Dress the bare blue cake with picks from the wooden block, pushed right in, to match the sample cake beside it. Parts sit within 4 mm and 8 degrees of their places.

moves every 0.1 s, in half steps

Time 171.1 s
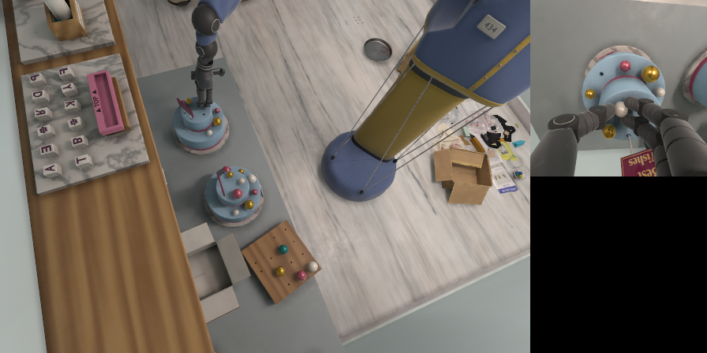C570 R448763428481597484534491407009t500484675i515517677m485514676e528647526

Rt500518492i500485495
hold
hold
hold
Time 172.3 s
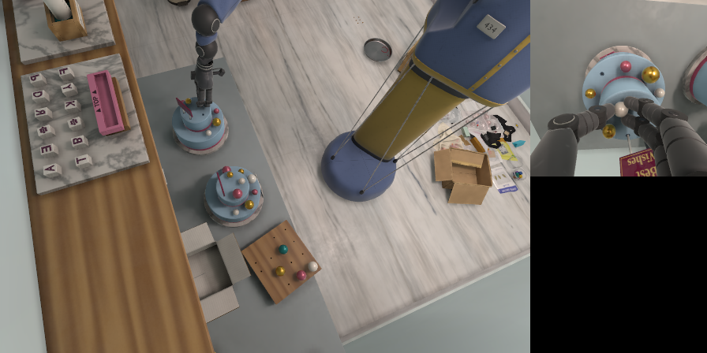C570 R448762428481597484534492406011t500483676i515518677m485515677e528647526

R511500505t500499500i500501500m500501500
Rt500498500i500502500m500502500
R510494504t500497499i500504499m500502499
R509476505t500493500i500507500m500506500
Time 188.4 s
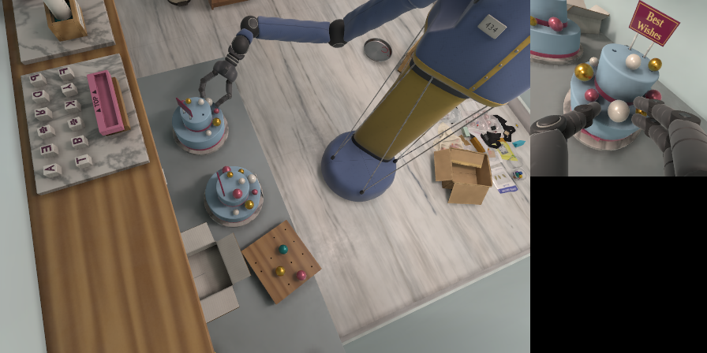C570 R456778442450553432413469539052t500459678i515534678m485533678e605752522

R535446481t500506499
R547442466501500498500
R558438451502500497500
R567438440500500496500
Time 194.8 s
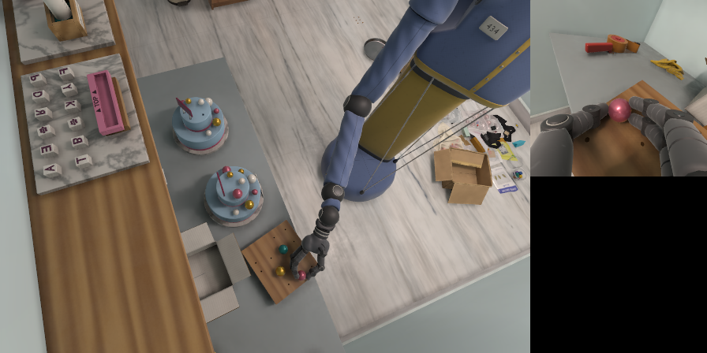C570 R559796252470554422405477521031t500473677i515526679m485527678e620760428

Rt500530486i500478491m500477491
Rt500523491i500482494m500482494
R502492501t500522491i500483494m500481493
R500478500t500523490i500483494m500482493
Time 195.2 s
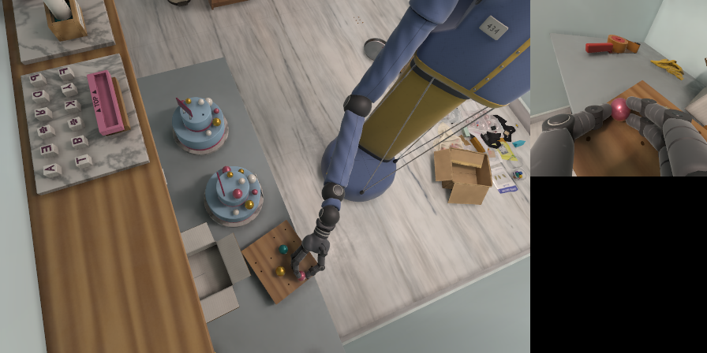C570 R559796253470554422405477521021t500478675i515521677m485523677e620760428

R500456500t500525489i500482493m500480493
R500436500t500527487i500480492m500478492
R502424501t500528487i500479492m500477491
R500420512m500476491e487498502
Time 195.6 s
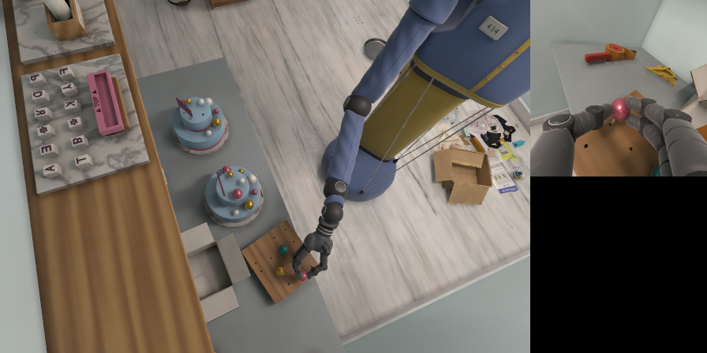C570 R559784253470554422405477521020t500479675i515521676m485523677e620760428

R495426527499500502500
R484426549
R478428566498500503500
R471428578498502503500
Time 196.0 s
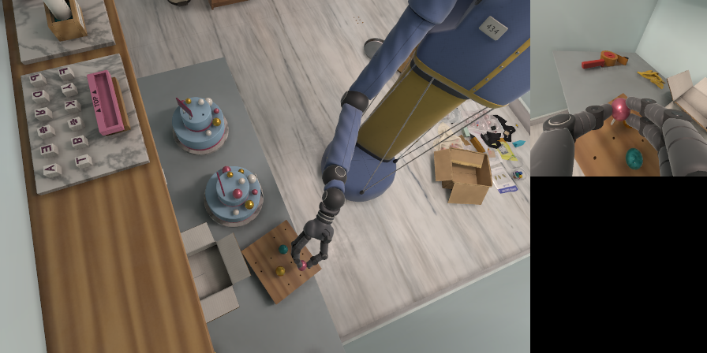C570 R554767264469553421405476521020t500479675i515521676m485523677e618761434

R469432584498502503500e486510553
R467436588498500503500
R463440590500500504500
R463446590
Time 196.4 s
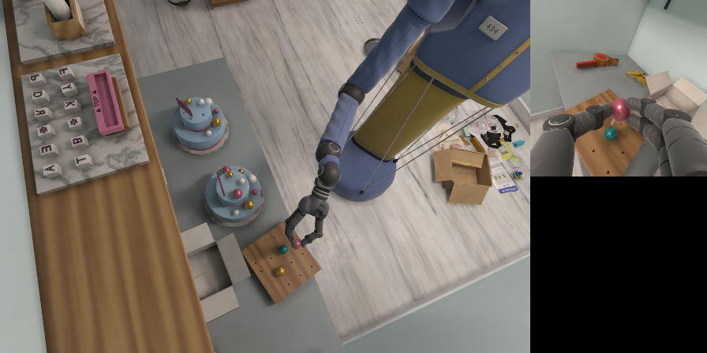C570 R547754282467551421406474522020t500479675i515520676m485523677e617764446

R460450593498502503500e492504547
R456458595e489502549
R452462597e485502547
R449468595499500502500
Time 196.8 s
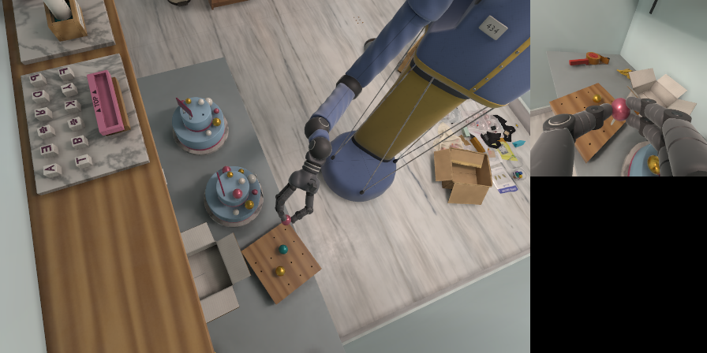C570 R536746303465550421407473524020t500479675i515520676m485523677e615765457

R447476594499500502500
R446482596
R443486596
R440490597499500502500e464488562
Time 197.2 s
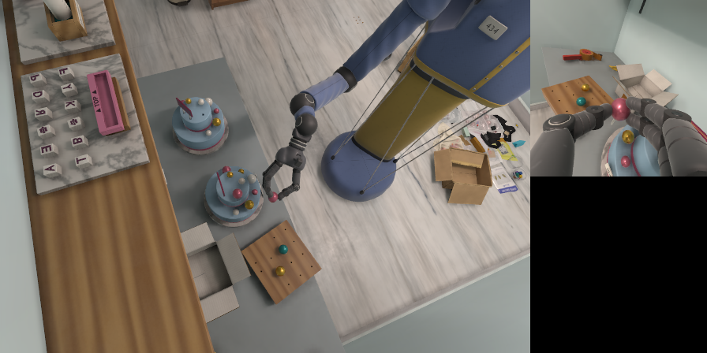C570 R526743320465549420407472524020t500479675i515520676m485523677e611764467

R440494597e461486568
R441490595e460482565
R442490594
R441488593503500499500
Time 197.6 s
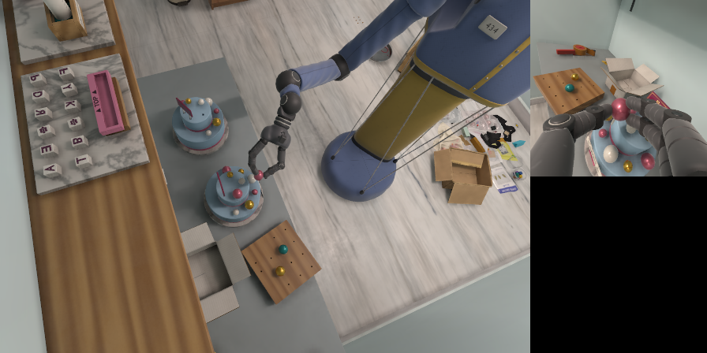C570 R511742343464549420407471524020t500479675i515520676m485523677e604761481

R441486593
R441484593501500498500
R441482593
R441480593501500498500
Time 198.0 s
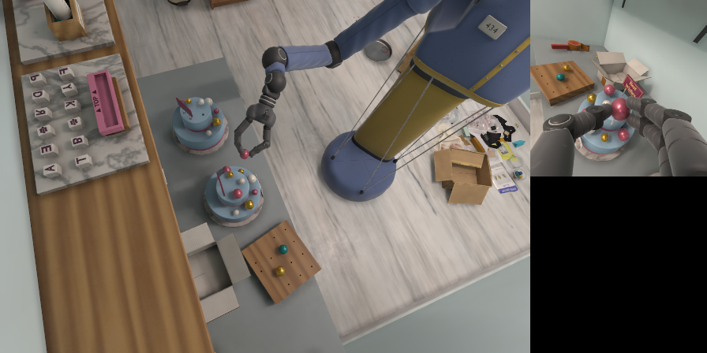C570 R499740360465549420407472524020t500479675i515520676m485523677e595756494

R441480593
R439482592502500497500
R438484589e462466547
R436490590504500498500t500527488i500479492m500475490e464466544
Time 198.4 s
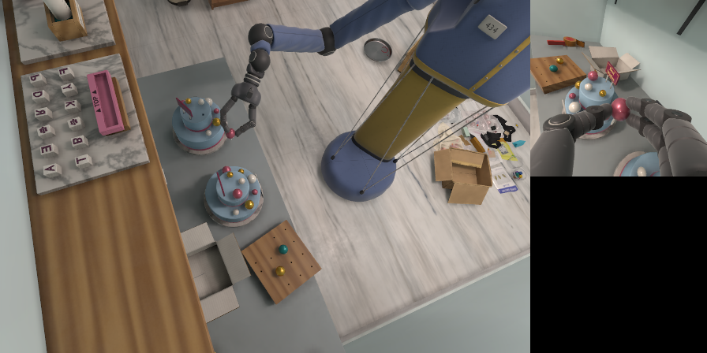C570 R485737379466551421406474524020t500479675i515520676m485523677e588749506

R436494590504500498500e467466543
R433498590
R433504586502500497500
R433512583502500497500e464450555
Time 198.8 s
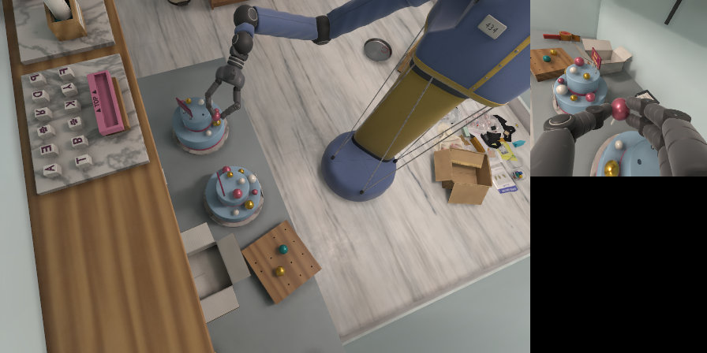C570 R470737398467552421406475523020t500479675i515520677m485522677e581742514

R430516579502500497500e461440568
R437520569e467452550
R447522556503500499500
R460520539
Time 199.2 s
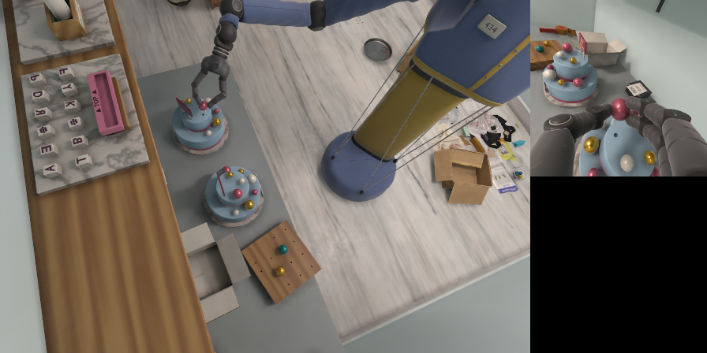C570 R455743413469554422405477522020t500479675i515520677m485522677e574732525

R473516525
R488508512500502500500
hold
hold
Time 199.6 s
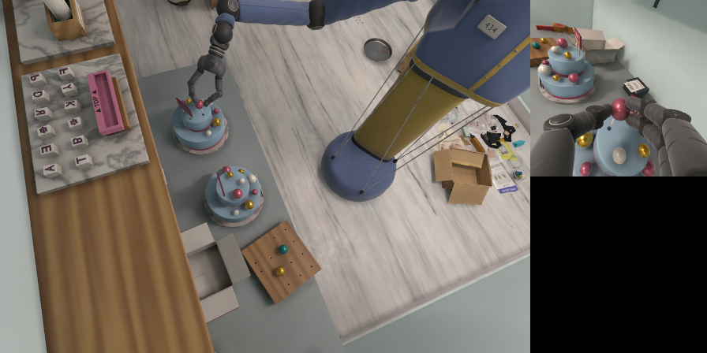C570 R452745415469554422405477522020t500479675i515520677m485522677e573731525

hold
R505514503498500508500
R507530504493500515500
R507530504
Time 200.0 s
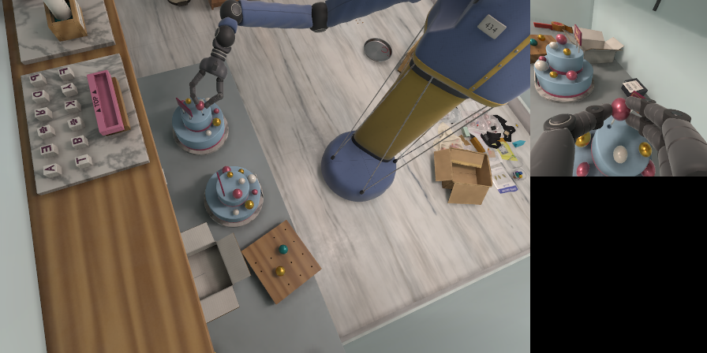C570 R452749416466550421407472523020t500479675i515520677m485522677e577734525

R503518502
R503514499
R503514499
R504516500
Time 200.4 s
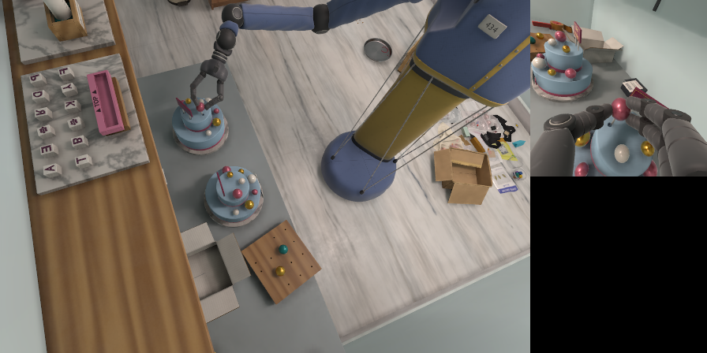C570 R452751416465549420407471523019t500479675i515520677m485522677e579736525

R504524500500500500500
R504536500
R503546499t500527486i500478491m500478491
R504556498
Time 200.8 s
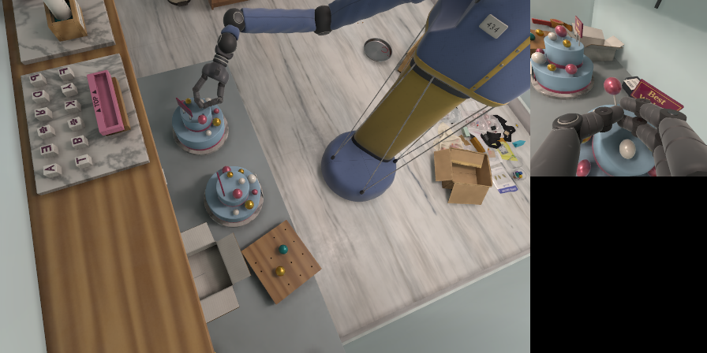C570 R452759416465549420407471523000t500498667i515508672m485508671e581738524

R499542497t500513494i500484494m500488496
R503526499t500511496i500488496m500489497
R509514501t500487510i500507506m500508507
R506492501500500500500t500489508i500505505m500507506
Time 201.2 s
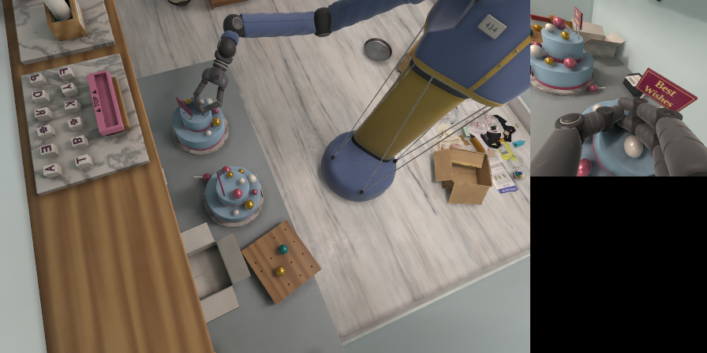C570 R452763416465549420407471523000t500494672i515509676m485509674e583739523

Rt500492507i500503504m500505505
Rt500500502i500498501m500499502
Rt500503501i500496501m500496501
Rt500503500i500496500m500495500
